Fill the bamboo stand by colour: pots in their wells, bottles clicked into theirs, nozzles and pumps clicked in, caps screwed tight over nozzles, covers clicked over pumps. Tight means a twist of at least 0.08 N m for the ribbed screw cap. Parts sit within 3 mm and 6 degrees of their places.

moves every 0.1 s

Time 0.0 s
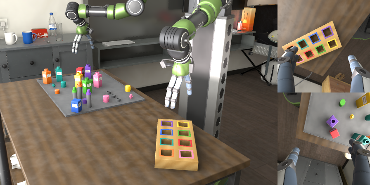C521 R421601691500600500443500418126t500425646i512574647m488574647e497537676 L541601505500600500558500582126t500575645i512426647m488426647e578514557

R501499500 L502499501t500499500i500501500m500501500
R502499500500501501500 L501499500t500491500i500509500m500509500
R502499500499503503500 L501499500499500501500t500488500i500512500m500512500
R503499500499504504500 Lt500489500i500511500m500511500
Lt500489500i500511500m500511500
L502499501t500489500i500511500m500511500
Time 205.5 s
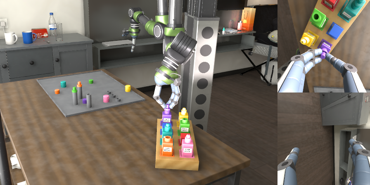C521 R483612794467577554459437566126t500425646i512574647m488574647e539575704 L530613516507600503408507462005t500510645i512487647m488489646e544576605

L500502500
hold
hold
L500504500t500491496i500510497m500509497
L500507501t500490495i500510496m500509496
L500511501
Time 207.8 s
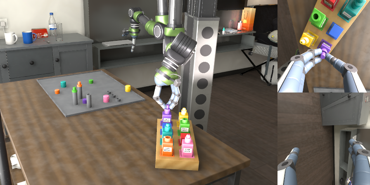C521 R483612794467577554459436566126t500425646i512574647m488574647e539575704 L530613516507600503408507462006t500510644i512487647m488488647e544577605

Lt500499500m500502499
Lt500499500i500503499m500501500
L500498500i500502499
hold
hold
L501499501
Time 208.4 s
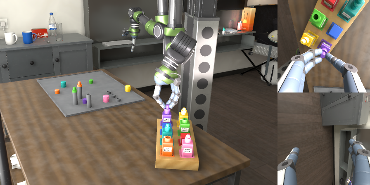C521 R483612794467577554459436566126t500425646i512574647m488574647e539575704 L530613516507600503408507462006t500512645i512488647m488489646e544576605

Li500501500
L501498501t500499500i500501500
Lt500501500i500499500m500499500
L501497500t500502500i500497500m500497500
L500495501t500504500i500496500m500496500
L496487503t500505500i500495500m500495500
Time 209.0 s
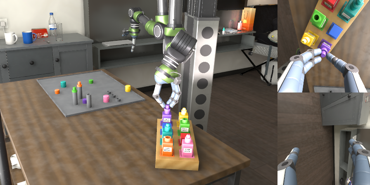C521 R483612794467577554459437566126t500425646i512574647m488574647e539575704 L530611516507600503408507462012t500515645i512485647m488486646e544576605

L489479508500501500500t500506500i500495500m500494500
L472478518500504500500m500495500
L454483528500506500500
L441492536500507500500
L436498539500507501500t500501500
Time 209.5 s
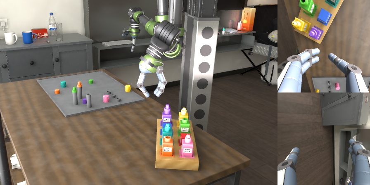C521 R483612794467577554459436566126t500425646i512574647m488574647e539575704 L513604526507600502406508468022t500520645i512481647m488481646e543577609

L434501540500508501500
L434502540500508501500
L434502540500508501500
L434502540500508502500
L434502540500508502500
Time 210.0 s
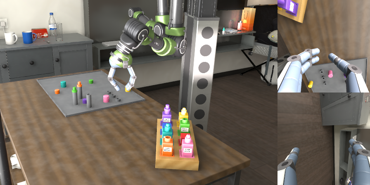C521 R483612794467577554459437566126t500425646i512574647m488574647e539575704 L484605543507600501402507480023t500521645i512481647m488481646e545577613

L434501540500508502500
L434502540500508501500
L434502539501508501500
L434502539501507502500
L434501539501507502500
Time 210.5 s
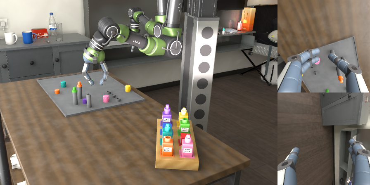C521 R483612794467577554459437566126t500425646i512574647m488574647e539575704 L455606561506600500401506492023t500521645i512481647m488481646e539576607

L434502539500507502500
L436504538500508501500
L446510532500507501500
L459514525500505501500
L476516515500503501500
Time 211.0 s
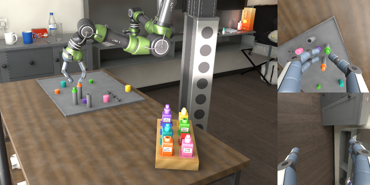C521 R483612794467577554459437566126t500425646i512574647m488574647e539575704 L430610575506600499400506502023t500521645i512481647m488481646e525574604

L488513507
L497508502
hold
hold
L501500500
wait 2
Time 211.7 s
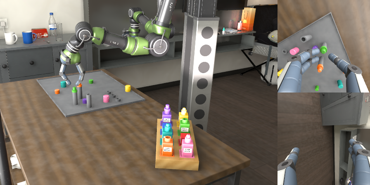C521 R483612794467577554459437566126t500425646i512574647m488574647e539575704 L429613576505600499400505502023t500521645i512481647m488481646e523574604

hold
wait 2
L501504499
L501508498
L501513498
L501515499
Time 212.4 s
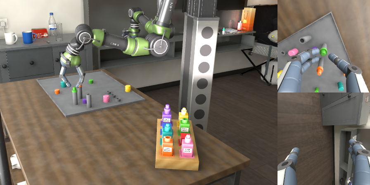C521 R483612794467577554459437566126t500425646i512574647m488574647e539575704 L429616576505600499400505502023t500521645i512481647m488481646e524574604

L501513500
L501510500
hold
hold
hold
Lt500496500i500505500m500504500
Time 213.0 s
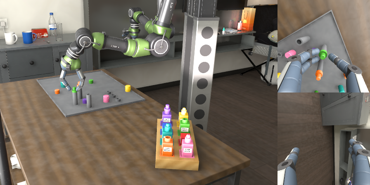C521 R483612794467577554459437566126t500425646i512574647m488574647e539575704 L429620576505600499400505502023t500521645i512481647m488481646e524574604

Lt500495500
Lt500495500i500505500m500505500
Lt500495500i500506500m500505500
Lt500495500i500505500m500505500
Lt500495500i500506500m500505500
Lt500499500i500502500m500501500
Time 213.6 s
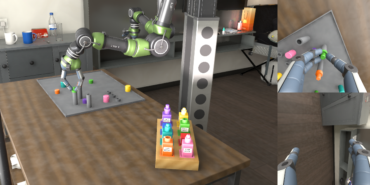C521 R483612794467577554459437566126t500425646i512574647m488574647e539575704 L429619576505600499400505502009t500514646i512488648m488487647e524574604

Lt500496498i500504498m500503498
L501498500t500494497i500505497m500504498
L501487500
L501471500m500505498
L503449499
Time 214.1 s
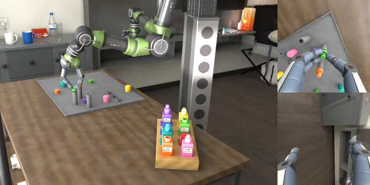C521 R483612794467577554459437566126t500425646i512574647m488574647e539575704 L429616576505600499400505502007t500512645i512488647m488487647e524574604

L509436495
L527443483500497500500
L546460469500494500500t500494498i500506498m500506498
L562479459501492500500t500493497i500507497
L569489454501491500500m500507497
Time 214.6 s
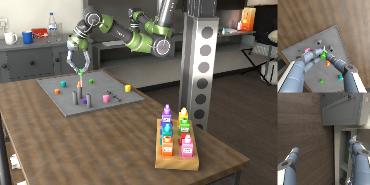C521 R483612794467577554459437566126t500425646i512574647m488574647e539575704 L442595567504600500400504497007t500512645i512488647m488487647e527575602

L570495453500491499500
L570497453500491499500
L570497454500491499500
L570497453500491499500
L570497453499491499500
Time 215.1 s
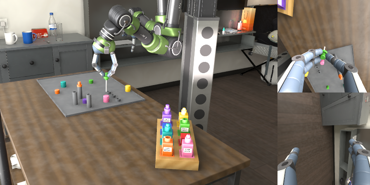C521 R483612794467577554459437566126t500425646i512574647m488574647e539575704 L472593547504600501402504483007t500512645i512488647m488487647e539576605

L570497453499491499500
L570497453499491499500
L571497453500491499500
L571497453500492499500
L570497453500491499500
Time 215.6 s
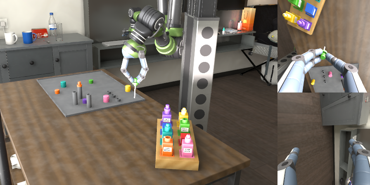C521 R483612794467577554459437566126t500425646i512574647m488574647e539575704 L502591526504600502405505470007t500512645i512488647m488487647e541576602

L570497453499491499500
L570497453499491500500
L570498453500491500500
L568499454500491499500
L558505461500493499500
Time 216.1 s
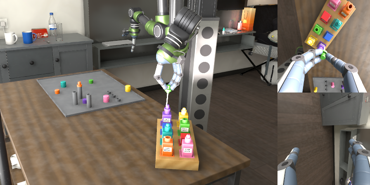C521 R483612794466577554459437566126t500425646i512574647m488574647e539575704 L533590506504600502410504458007t500512645i512488647m488487647e544574588

L546511470499494499500
L528514482
L515513491
hold
L501504500
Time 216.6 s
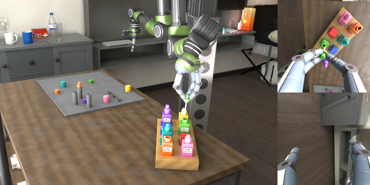C521 R483612794467577554459436566126t500425646i512574647m488574647e539575704 L545596497504600502412505453007t500512645i512488647m488487647e548572583

L500501501
hold
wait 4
L500499502
hold
hold
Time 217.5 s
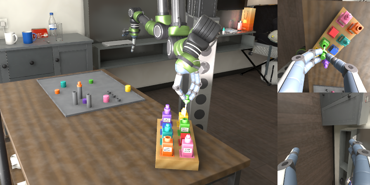C521 R483612794467577554459436566126t500425646i512574647m488574647e539575704 L545596497504600502412505453007t500512645i512488647m488487647e548573583

hold
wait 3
L500502500502499498500
L500504499503499497500
L500506499503500497500
L500506500
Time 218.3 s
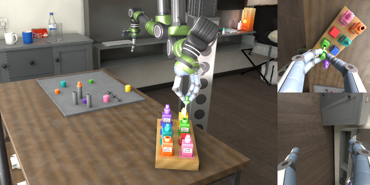C521 R483612794467577554459436566126t500425646i512574647m488574647e539575704 L545597497507600505412508452007t500512645i512488647m488487647e547572582

L501506501
L501508501
L501517501
L500526501
L500530501
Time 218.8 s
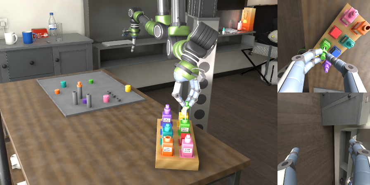C521 R483612794467577554459436566126t500425646i512574647m488574647e539575704 L545603497508600505412509453007t500512645i512488647m488487647e547573584

L500529501
L500521500
L500513501
L500508501
L501505501
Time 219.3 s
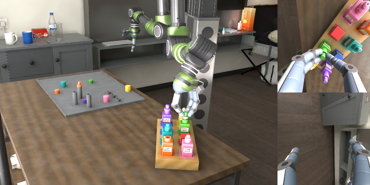C521 R483612794467577554459436566126t500425646i512574647m488574647e539575704 L545612497508600505412509453006t500511644i512488647m488487647e547573586

L500504501t500495498i500506498m500506498
Lt500496499m500503500
Lt500495498m500503499
Lt500494498i500507497m500504499
hold
L500502501t500492497i500508497m500505499
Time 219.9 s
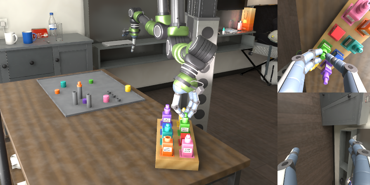C521 R483612794467577554459437566126t500425646i512574647m488574647e539575704 L545613497508600505412509453005t500511644i512489647m488489646e547573586

L500504501t500490496i500510496m500507498
L500506501m500507497
L500510502i500511495m500508497
L500514503
L500518504
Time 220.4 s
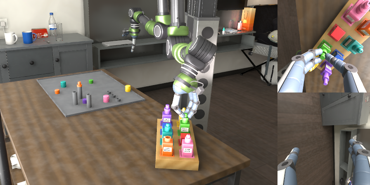C521 R483612795466577554459437566126t500425646i512574647m488574647e539575704 L545613497508600504412509453005t500511644i512488647m488489645e547573587

L500520505
L500521505
hold
L500517504
L500513503
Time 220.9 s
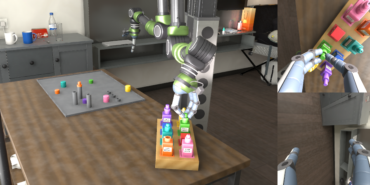C521 R483613795466577554459437566126t500425646i512574647m488574647e539575704 L545614497508600503412508453005t500511643i512488646m488489644e547573587

L500509502
L500506502
hold
L500506502
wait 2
L500503502t500493498i500508497m500506499
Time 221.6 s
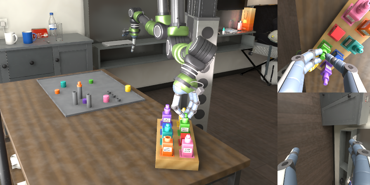C521 R483612794466577554459437566126t500425646i512574647m488574647e539575704 L545613497508600505412509453005t500510644i512488647m488489645e547573586

L500499502t500496499i500507498m500504500
L500497501t500497499i500505498m500503500
L500496501t500498499i500504498m500502500
L500495501t500499500i500503499m500501500
L500495502
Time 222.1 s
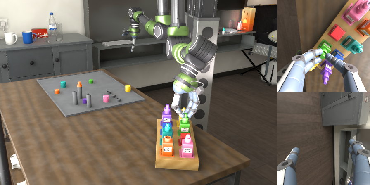C521 R483612794467577554459436566126t500425646i512574647m488574647e539575704 L545613497508600505412509453005t500512645i512490646m488488646e547573586

Lt500499500
hold
Li500501500m500501500
Li500500499
Li500499500
Lt500499500i500499500
L501498501t500499500i500501500
Lt500501500i500500501m500499500
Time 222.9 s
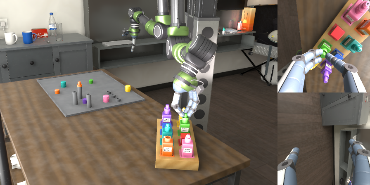C521 R483612794467577554459436566126t500425646i512574647m488574647e539575704 L545612497508600505412509453006t500512645i512490646m488489646e547573586

L501497501t500502500i500498500m500497500
L500495501t500504500i500496500m500496500
L496486504t500504500i500495500m500495500
L489478510500501500500t500506500i500492500m500495500
L473478524500504500500i500494500m500496500
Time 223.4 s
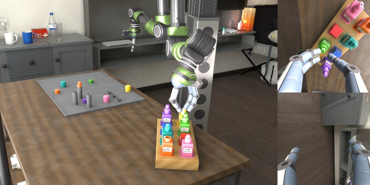C521 R483612794467577554459436566126t500425646i512574647m488574647e539575704 L543607499508600505412509453018t500519645i512483647m488483646e546573587

L457483538500508500500m500497500
L446492548500510500500
L441497552500511501500
L440500553500510501500
L440501553500511501500
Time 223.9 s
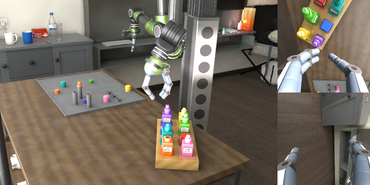C521 R483612794467577554459437566126t500425646i512574647m488574647e539575704 L519604520508600503406509467023t500520645i512481647m488481646e543576602

L441502552500511501500
L441502552500511502500
L441502552500510502500
L440502553500510502500
L440502552500510502500
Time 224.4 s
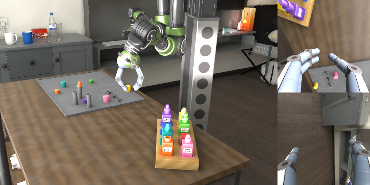C521 R483612794467577554459437566126t500425646i512574647m488574647e539575704 L492605543508600501402508482023t500520645i512481647m488481646e546577615

L439502552500511502500
L440502552500511501500
L440502552501511501500
L439501552501510502500
L439501552501510502500
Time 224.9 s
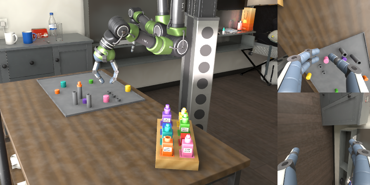C521 R483612794467577554459437566126t500425646i512574647m488574647e539575704 L466606565507600500400507499023t500520645i512481647m488481646e547577613

L439502552500510502500
L439502552500511502500
L439502551500511502500
L441504550501510501500
L450509542501509501500
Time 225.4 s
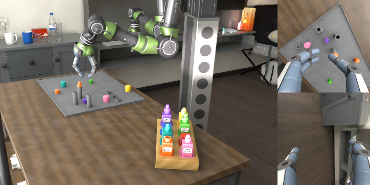C521 R483612794467577554459437566126t500425646i512574647m488574647e539575704 L439607588506600498401506515023t500520645i512481647m488481646e535576608

L462514533501507501500
L477516520
L489514510500502501500
L497509503
hold
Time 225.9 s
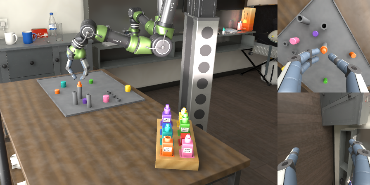C521 R483612794467577554459437566126t500425646i512574647m488574647e539575704 L431613595505600498402506520023t500520645i512481647m488481646e528575608

hold
hold
hold
hold
L501499499
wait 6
L501504499
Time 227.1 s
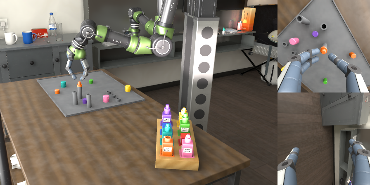C521 R483612794467577554459437566126t500425646i512574647m488574647e539575704 L431613595505600498402505520023t500520645i512481647m488481646e528575608

L501509499
L501514499
L501515500
L501514500
L501510500
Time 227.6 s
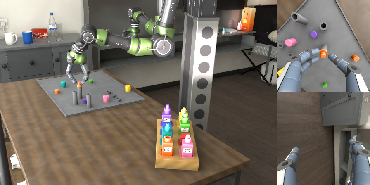C521 R483612794467577554459437566126t500425646i512574647m488574647e539575704 L431619594505600498402505520023t500520645i512481647m488481646e529575608

hold
L501502500
hold
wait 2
Lt500495500i500505500m500504500
hold
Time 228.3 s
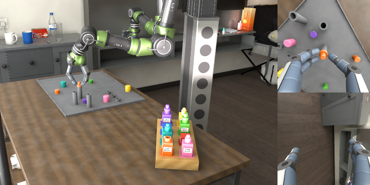C521 R483612794467577554459437566126t500425646i512574647m488574647e539575704 L431620594505600498402505520021t500519645i512481647m488481646e529575608

Lt500495500i500505500m500504500
Lt500495500i500505500m500504500
Lt500495500i500505500m500504500
Lt500501500i500502500m500504500
Li500500499m500505500
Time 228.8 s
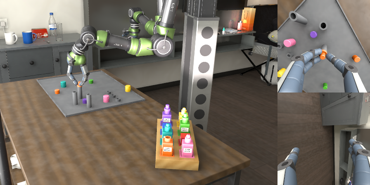C521 R483612794467577554459437566126t500425646i512574647m488574647e539575704 L431620594505600498402505520011t500515646i512487647m488487647e529575608

Lm500505500
Lt500499500i500501500m500501500
Lt500494498i500503499m500502499
Lt500492497i500505499m500503498
Lt500494498m500504498
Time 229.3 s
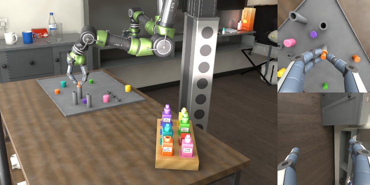C521 R483612794467577554459437566126t500425646i512574647m488574647e539575704 L431620594505600498402505520008t500513645i512488646m488488647e529575608

L501493500t500495498
L501480500t500494498i500505498m500505498
L501461499t500495498
L502442498
L511439487
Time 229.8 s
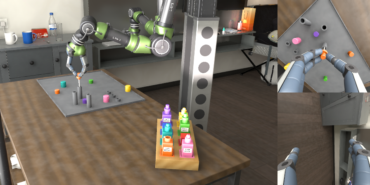C521 R483612794467577554459437566126t500425646i512574647m488574647e539575704 L431605594505600498402505520008t500513645i512488647m488488647e527575607

L524450468501499500500t500494498
L537470450501498500500i500506498m500506498
L545485440501497500500t500493497i500507497m500507497
L548493436500497500500
L548496436499497499500
